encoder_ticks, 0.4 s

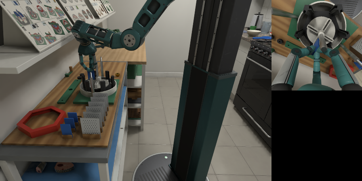R joints 42 28 75 -41 -89 -111, 383 -374 162, -2 -4 -100, 42 90 -5, 1, tips 0 -13 153, 6 3 151, -6 3 151. Torso joints 836. Base. Camera 525 600 527, -35 -81 -47, -92 40 0
2521,2364,2902,1586,1038,787,1,0,-13,153,6,3,151,-6,3,151,836,0,0,2048

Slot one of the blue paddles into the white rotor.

2535,2307,2998,1609,1063,796,6,0,5,144,-13,-7,138,13,-7,138,836,0,0,2048
